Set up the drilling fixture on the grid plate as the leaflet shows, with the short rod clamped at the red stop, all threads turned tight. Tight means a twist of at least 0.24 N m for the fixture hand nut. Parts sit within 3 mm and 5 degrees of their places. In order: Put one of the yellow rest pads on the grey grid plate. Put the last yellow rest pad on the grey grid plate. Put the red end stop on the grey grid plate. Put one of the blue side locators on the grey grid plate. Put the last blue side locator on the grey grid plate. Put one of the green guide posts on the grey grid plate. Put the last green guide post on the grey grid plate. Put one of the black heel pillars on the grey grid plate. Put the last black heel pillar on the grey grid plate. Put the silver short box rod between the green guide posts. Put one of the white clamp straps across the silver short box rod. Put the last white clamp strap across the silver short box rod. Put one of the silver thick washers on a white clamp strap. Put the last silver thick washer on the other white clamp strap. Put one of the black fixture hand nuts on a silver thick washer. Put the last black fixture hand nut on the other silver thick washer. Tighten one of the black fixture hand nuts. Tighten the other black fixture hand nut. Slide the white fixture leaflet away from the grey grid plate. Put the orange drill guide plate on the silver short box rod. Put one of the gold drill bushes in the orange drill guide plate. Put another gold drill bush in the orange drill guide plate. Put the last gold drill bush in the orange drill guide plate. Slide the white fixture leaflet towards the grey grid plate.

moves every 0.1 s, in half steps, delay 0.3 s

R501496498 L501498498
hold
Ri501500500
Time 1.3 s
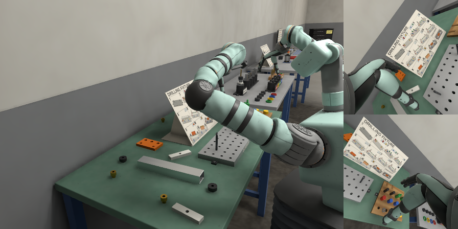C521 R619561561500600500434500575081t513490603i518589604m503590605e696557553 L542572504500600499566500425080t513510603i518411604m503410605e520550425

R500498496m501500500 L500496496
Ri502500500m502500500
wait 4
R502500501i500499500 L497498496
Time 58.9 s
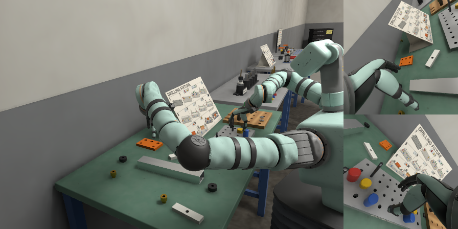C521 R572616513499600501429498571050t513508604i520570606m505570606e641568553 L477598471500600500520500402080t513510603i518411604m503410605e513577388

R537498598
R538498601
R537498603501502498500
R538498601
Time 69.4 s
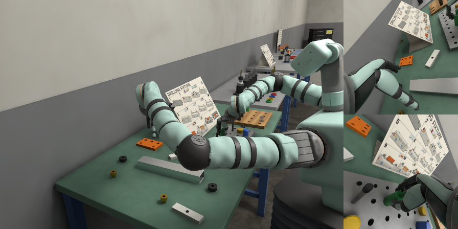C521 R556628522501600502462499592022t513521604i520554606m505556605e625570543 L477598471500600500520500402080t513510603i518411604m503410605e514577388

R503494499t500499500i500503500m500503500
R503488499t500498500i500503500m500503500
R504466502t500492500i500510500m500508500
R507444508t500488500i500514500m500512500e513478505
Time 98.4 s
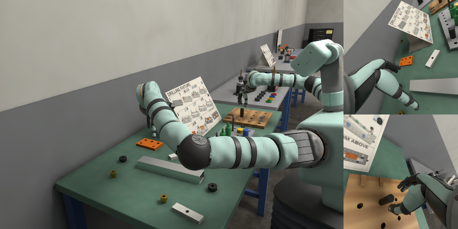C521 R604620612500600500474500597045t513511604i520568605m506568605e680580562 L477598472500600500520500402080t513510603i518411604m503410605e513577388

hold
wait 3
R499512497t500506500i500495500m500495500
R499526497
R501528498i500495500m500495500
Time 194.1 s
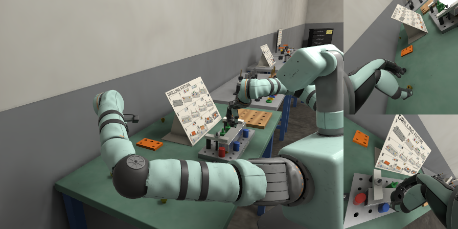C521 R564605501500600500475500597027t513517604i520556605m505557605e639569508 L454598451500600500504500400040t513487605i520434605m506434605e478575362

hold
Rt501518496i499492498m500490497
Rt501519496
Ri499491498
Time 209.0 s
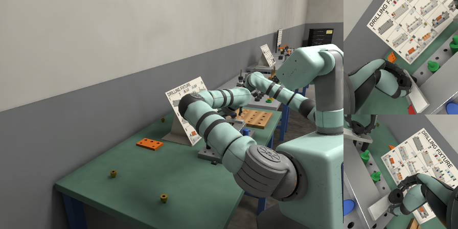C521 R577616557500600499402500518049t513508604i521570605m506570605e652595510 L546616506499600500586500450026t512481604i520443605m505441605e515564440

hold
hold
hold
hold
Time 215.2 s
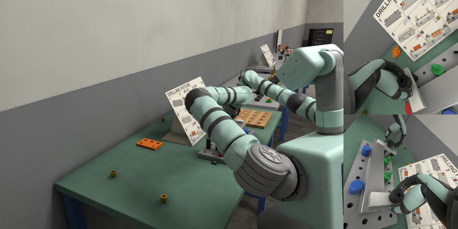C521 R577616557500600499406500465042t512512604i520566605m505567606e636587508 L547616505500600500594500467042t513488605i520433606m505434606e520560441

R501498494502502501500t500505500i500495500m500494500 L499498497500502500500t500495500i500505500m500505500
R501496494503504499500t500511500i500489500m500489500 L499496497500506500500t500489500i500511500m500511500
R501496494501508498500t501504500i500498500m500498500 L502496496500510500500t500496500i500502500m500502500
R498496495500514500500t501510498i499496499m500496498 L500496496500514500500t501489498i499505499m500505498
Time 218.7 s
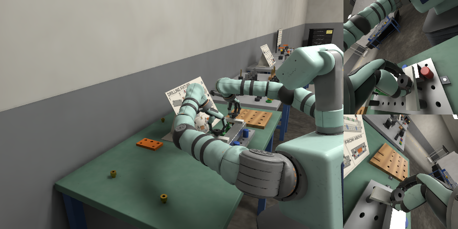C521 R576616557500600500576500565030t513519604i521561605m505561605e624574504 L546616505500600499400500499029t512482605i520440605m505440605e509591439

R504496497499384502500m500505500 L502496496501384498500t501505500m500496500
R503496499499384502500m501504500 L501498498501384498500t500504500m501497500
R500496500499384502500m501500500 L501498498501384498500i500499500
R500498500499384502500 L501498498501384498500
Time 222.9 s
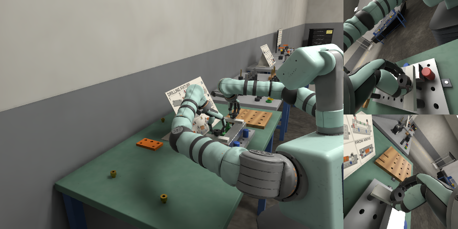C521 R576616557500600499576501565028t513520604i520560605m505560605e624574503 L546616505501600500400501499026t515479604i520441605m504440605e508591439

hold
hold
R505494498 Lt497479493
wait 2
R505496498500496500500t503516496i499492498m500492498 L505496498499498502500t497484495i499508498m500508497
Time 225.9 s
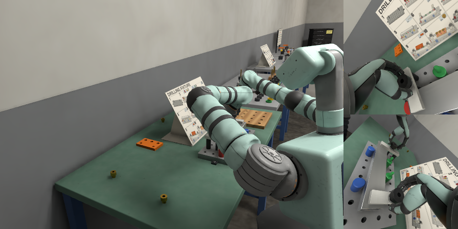C521 R577616557499600500409499458042t512512604i520566605m505566605e632584507 L546616505500600501597500474041t513488604i520434605m506434605e522559441

hold
R501498489
hold
hold
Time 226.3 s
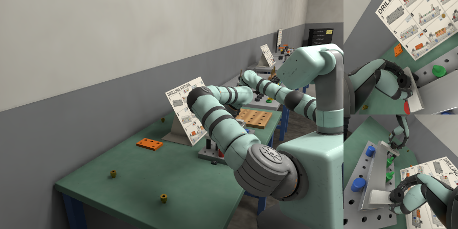C521 R577616557500600500409500458042t512512604i520566605m505566605e632584507 L547616505500600500596500473041t513488604i520434605m506434605e522559441

R499496493
R499496493
Rt500505500i500495500m500495500 Lt500495500i500505500m500505500
R499496493500502500500t500511500i500490500m500490500 L499498497500502500500t500489500i500510500m500511500
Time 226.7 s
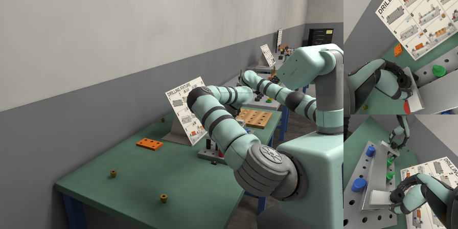C521 R577616557500600500409500458042t512512604i520566605m505566605e634585508 L547616505500600500596500473041t513488604i520434605m506434605e522559441

R499496493500508500500t501503500i500499500m500499500 L499498497500506500500t500497500i500501500m500501500
R501496494500512500500t501509499i499497500m500497499 L499496497500512500500t500491499i499503500m499503499
R501496494500516500500t502518496i499494499m500495498 L502496496500516500500t501484496i499505499m499506497
R501496494500524500500t502523494i499490498m500491497 L499496497500524500500t501479494i499510498m500511496
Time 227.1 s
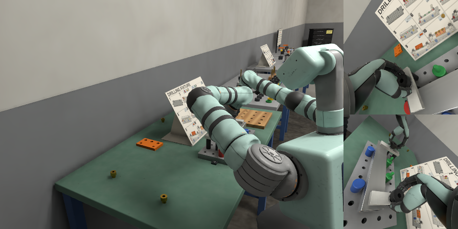C521 R576616557500600500409500460031t512517605i520560605m505560605e633584508 L546616505500600500596500472030t513482605i520439605m506439606e522559441

R499496493500546500500t502521494 L499496497500546500500
R498496495500582500500t503523493i499489497m500489497 L499498497500582500500t501479493i499512497m500513496
R500496496502606501500e590500504 L499496497501608498500
R500496496501614503500 L497496496501616498500t503479493
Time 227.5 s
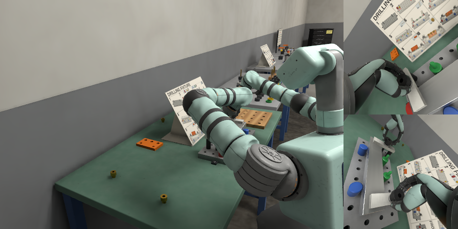C521 R577616557501600500403501476028t512519604i520560605m505560605e640588509 L547616505500600500590500456028t513480604i520439605m505439605e519561440

R498496495501614503500 L497496496501616498500
R500498496499616502500 L499496497501616498500
R500498496500616500500 L499496497501616498500
R500496496501616498500 L499496497503616499500
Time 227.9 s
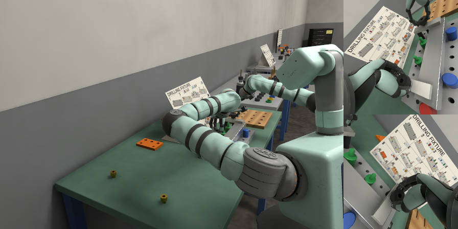C521 R576616557501600500415501553027t511520604i521559605m505560605e659588510 L547616505500600499531499405027t513480604i520440605m505440605e501575432

R500496496501616498500t506522493m499488496 L501496498503616499500
R500496496501618498500 L501496498500616500500
R500498496501618498500 L501496498500616500500
R502498496502616496500 L501496498501618498500
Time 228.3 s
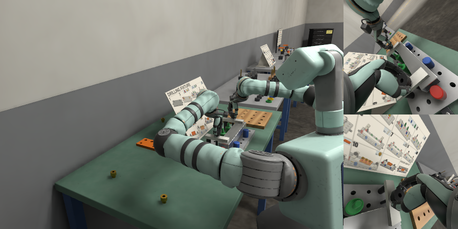C521 R576616556500600499487501599027t511521604i521560605m505561605e654580510 L546617505499600499446499416027t514480604i520440605m505440605e494589426

R500496496502594496500 L504496497501596498500
R500494496501548498500 L504496497500548500500
hold
Lt499481494i499510498m500509497
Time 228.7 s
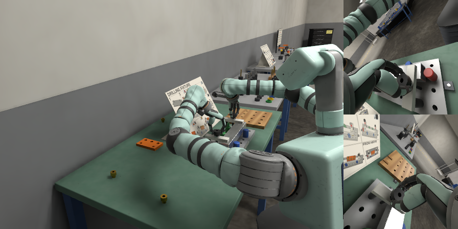C521 R576616557499600500567501574027t514520604i521560605m505560605e631573506 L546617505501600500401501487027t514480604i520440605m505440605e504592435

Lt498484496i499508499m501507498
Rt501512497i499493499m500493498 Lt499491498i499504499m500504499
R503496495500496500500t500501500i500499500m500499500 L502496496500496500500t500499500i500501500m500501500
R503496495500488500500t500499500i500501500m500501500 L502496496500488500500t501500500i500499500m499499500
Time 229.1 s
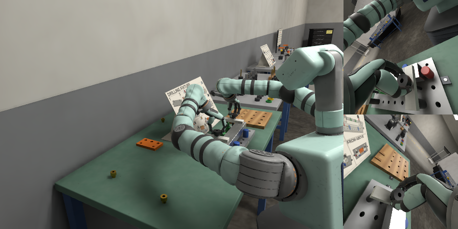C521 R576616557500600500576500565027t514521604i521560605m504560605e624573503 L546617505500600500400500499027t514480604i520440605m505441605e508591439

R500496496500480500500t500499500i500501500m500502500 L502496496500480500500t501501500i500498500m500499500
R502496496500458500500t499498500i500502500m500502500 L501496498500458500500t501501500i500497500m500498500
R502498496500420500500t499497500i500502500m500502500 L499496497499420502500t501501500i500497500m500497500
R502496496500394500500t499493500i500505500m500505500 L500498496499394502500t501505500i500495500m500495500e445508449
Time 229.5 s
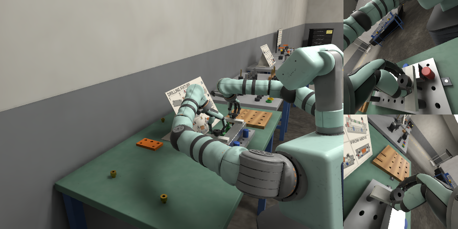C521 R576616556500600500573500568030t515519605i521562605m504561605e626573504 L546616505500600500400500494030t514483605i520440605m505440605e507591438

R505494496500384500500m501505500 L503496495502386501500t499504500i500497500
R504496497499382502500t499496500i499503500 L502496496503384499500i500498500
R503498499499384502500t499499500i499500500m501500500 L501498498501384498500m501499500
R502498501499384502500 L501498498501384498500
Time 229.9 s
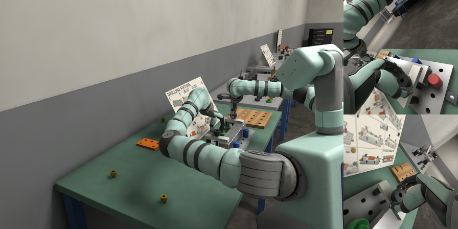C521 R576616556501600500516500599039t514514605i521566605m504566605e641576509 L546617505499600499425498434038t514486605i520435605m505436605e498592430

R502498501499384502500 L501496498501384498500e532446530
R502496501499384502500 L501496498500384500500
R502496501499384502500 L501496498499384502500
R501498498499390502500 L501496498501388503500
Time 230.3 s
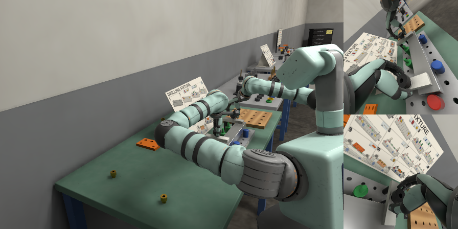C521 R576616556501600500433501574042t513512605i520567605m505567605e658584510 L546617505500600499504499400041t513488605i520434605m506434605e495582427

R499498497499400502500 L501496498501400503500
R499496497499410502500 L499494497499410502500
R498496495502440501500 L498492495499440502500
L500494496499478502500
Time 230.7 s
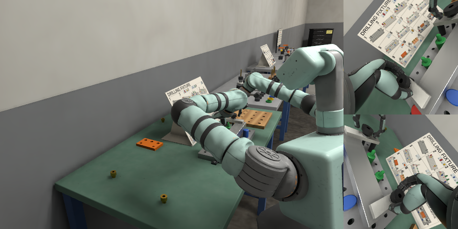C521 R577616557500600500400500498042t513512605i520566605m506567605e653590510 L547617505501600500578500437041t513488605i520434605m506434605e509567436

R500496491501496498500 L500496496
hold
hold
hold
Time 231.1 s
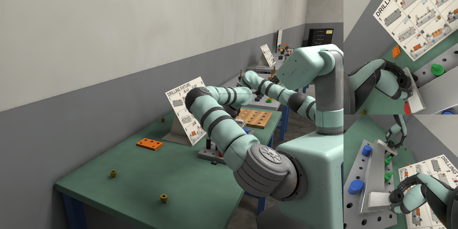C521 R576616557499600500407499463042t513512605i520566605m506567605e637586509 L546617505500600500595500468041t513488605i520434605m506434605e521559441

hold
R500496496501504498500t500505500i500496500m500495500 L500496496500502500500t500495500i500504500m500505500
R502496496501506498500t500510500i500490500m500490500 L500496496500504500500t500489500i500510500m500510500
R502496496501510498500t500503500i500499500m500499500 L499498497500508500500t500496500i500502500m500502500
R502496496501514498500t501510498i500495499m500496499 L499498497500514500500t500490498i499504499m500504498
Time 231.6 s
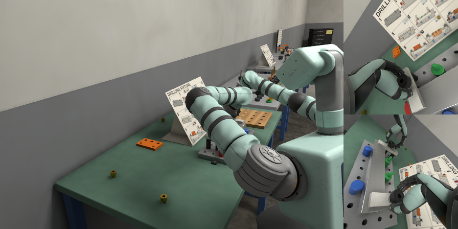C521 R576616557499600500407499463042t513512605i520566605m506567605e637586509 L546616505500600500595500468041t513488605i520434605m506434605e521559441

R501498494500520500500t501517495i499494498m500494497 L500498496500522500500t501483495i499507498m499507497
R501498494500534500500t502520495i499491498m499491497 L500498496500534500500t501479494i499510498m499510497
R500496496500568500500t503520494i499491498m499491497 L499496497501566498500i499510498
R498496495500600500500t503520494i499490498m500490497e582498502 L499496497499600497500t501480494i499512498m500512497
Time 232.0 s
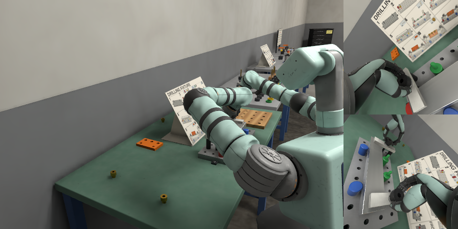C521 R577616557501600500404501472030t513519604i520561605m506561605e640587509 L547616505500600500591500460029t513481604i520439605m506439605e519560440

R498496495502612501500t503521494i499489498 L497496496500614500500t501479494
R498496495501614503500 L497498496503616499500
R498496495501616503500 L497498496501616498500t501478493m500511496
R498496495500616500500 L497496496501616498500
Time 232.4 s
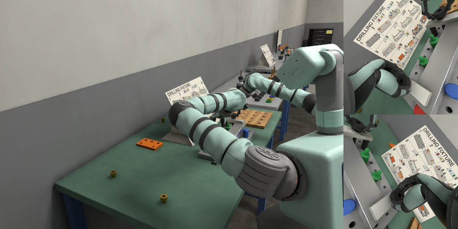C521 R577616557502600500405502530027t511520604i520560605m505560604e655589510 L547616505500600499554499416026t513480604i520441605m505440605e506569435

R497496496500616500500 L499498497501616498500e488566489
R499498497500616500500t506521493m499490497 L498498499501616498500
R499498497501618498500 L498496499501616498500
R499496497502618496500 L498498499499616497500
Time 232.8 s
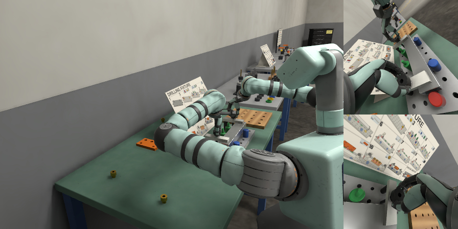C521 R577617557500600498463502593027t510521604i521560605m506560605e657581510 L547617505499600499469499405026t514480604i520441605m505441605e494585426

R499496497502616496500 L500498500498616499500
R501496498501608498500 L503496499500608500500
R501496498501566498500 L503496499501568498500
R501494498501524498500 L503496499500524500500
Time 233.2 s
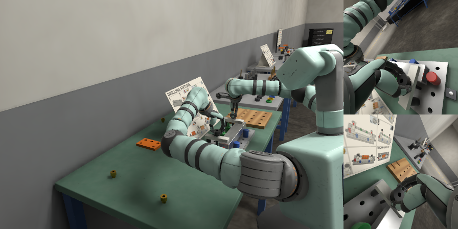C521 R577617556499600499539502592027t512521604i521560605m505560605e639574508 L546617505499600500411499454026t514480604i520441606m505440605e499593431

R502494496 L504496497499504502500t499479493
hold
Rt504516496i498492498m500493498 Lt499484496i499508498m500508498
R502496496499496497500t501506499i499497499m500498499 L503496499500496500500t499494499i499503499m500503499
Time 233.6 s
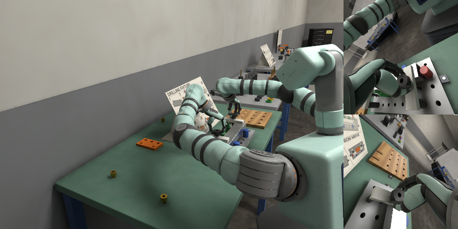C521 R576617557499600500580501560027t512520604i520560605m505559605e622573503 L546617505500600501400500505026t514480604i520441606m505440605e509590440

R502496496498490499500t500499500i500501500m500501500 L503496499500492500500t500501500i500499500m500499500
R502496496500482500500t500499500m500501500 L501496498500484500500t500501500i500498500
R501496498500470500500t500498500i500501500m500501500 L501498498500470500500t500501500i500498500m500498500
R501496498500436500500t500498500i500502500m500502500 L502498496500434500500t500501500i500498500m500498500
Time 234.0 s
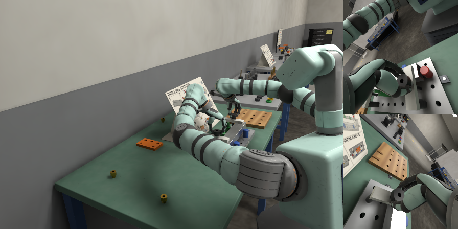C521 R576617557500600500579500561028t512520604i520560605m505560605e622573503 L546617505500600500400500504027t514481605i521441605m505440605e509590440

R502498496500402500500t500494500i500505500m500506500 L501496498500400500500t500505500i500494500m500494500
R503496495499386502500t500494500i500505500m501506500 L502496496500388500500t500506500i499494500
R505494496499384502500i500503500m501503500e597532517 L503496495501384498500t499504500i499496500m500497500e459482461
R504496497499384502500t501498500 L502496496501384498500
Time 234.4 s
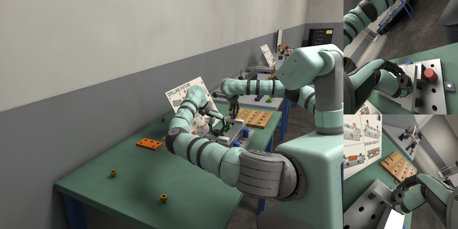C521 R576617557500600500550500587033t512517604i520563605m505563605e631573506 L546617505499600500406499465033t514483605i521438606m505437605e503592435

R503498499499382502500 L501498498501386498500i500501500
R502498501499382502500 L503498499501384498500
R502498501499384502500 L503496499500384500500
R502496501499384502500 L501496498500384500500
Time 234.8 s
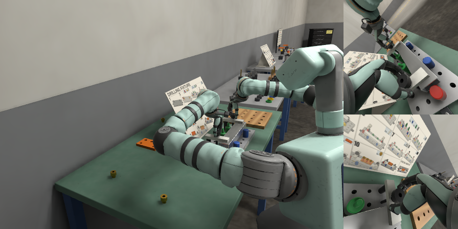C521 R576616556501600499464501593043t512512604i520567605m506567605e653579510 L546617505499600499467499406042t513487605i520433606m505433605e494587426

R500496500499386502500 L501496498500384500500
R499498497499390502500 L499496497499388502500
R499498497499396502500 L499496497498394504500
R498498495500430500500 L500494496498430504500
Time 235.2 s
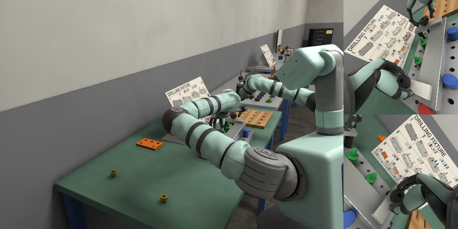C521 R577616557502600500405502531043t513512604i520567605m506567605e658587510 L547617505501600500553499415041t513488605i520434606m505433605e501573432

R497498492501472498500 L500492496499474502500
R497494492501494498500 L498496495500494500500
hold
Rt500502500i500498500m500499500 L502496496t500498500i500502500m500502500
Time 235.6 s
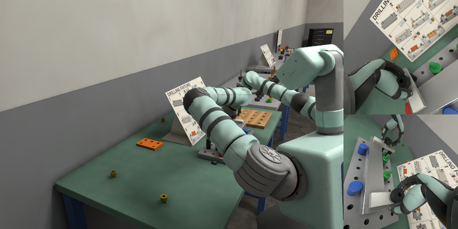C521 R577617557500600500405500469043t513512604i520567605m506567605e641587509 L546617505500600500592500462041t513488605i520434606m505433605e519560440

R502498496500504500500t500508500i500493500m500493500 L502496496500502500500t500493500i500508500m500507500
R502498496500506500500t500512500i500488500m500488500 L501498498500506500500t499491500i500509500m500509500
R501496494500508500500t500504500i500498500m500499500 L499498497500510500500t500494499i500503499m500503499
R501496494500512500500t501511498i499496499m500497499 L500496496500512500500t501488497i499505498m500505498
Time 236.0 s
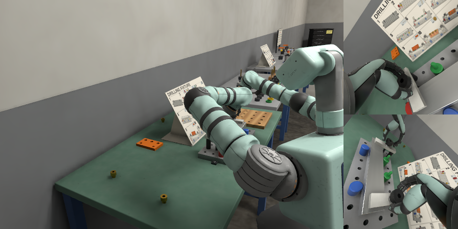C521 R576616557500600500405500469041t513513604i520566605m506566605e639586509 L547616505500600500593500463040t513487605i520435606m505434605e520559440

R501496494502520501500t502520495i498493498m499494497 L500496496500520500500t502481494i499509497m500509496
R500496496502530501500t503522494i499490498m499491497 L500496496500530500500t501480494i499511498m500510497
R500496496500560500500t503523493i499488497m499489497 L502496496500560500500t501479494i499512498m500511497e444550482
R500496496500594500500t502521493m500490497 L499496497500594500500t501480494
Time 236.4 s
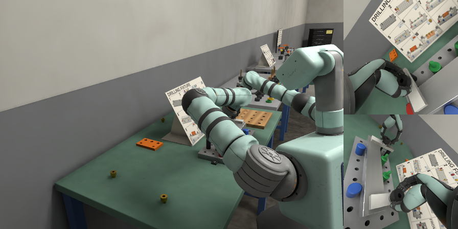C521 R577617557501600500403501477030t512519604i520560605m506561605e642588510 L546617505500600500589500455029t514480604i520439605m505438605e518560440

R500496496500610500500 L499496497501610498500
R500496496500614500500t502522493m500490497 L499496497501616498500
R500496496499616502500 L499498497501616498500
R500496496501616503500 L499498497502616501500
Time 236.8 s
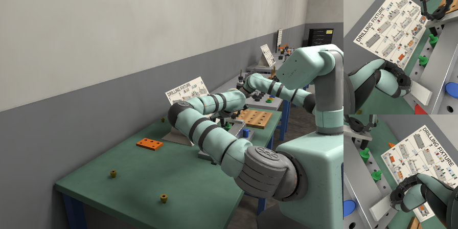C521 R577617557502600500405501531027t512520604i521560605m505560605e656588510 L547617505500600499553499415027t512480604i520440605m505439605e506569435

R501496498500616500500 L499496497502616501500
R501496498501616498500 L499496497501616498500
R502496496501618498500e397464489 L501498498499616497500
R502496496501618498500 L501498498498616499500
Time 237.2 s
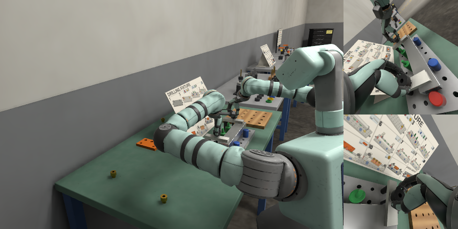C521 R576617557500600499464501593027t511520604i521560605m505560605e658581510 L546617505499600500468499405027t513480604i520440605m505440605e494585426

R502496496500616496500 L504496497500618500500
R502496496500614496500 L504496497500614500500
R502494496501576498500 L504496497500578500500
R503494495501528498500
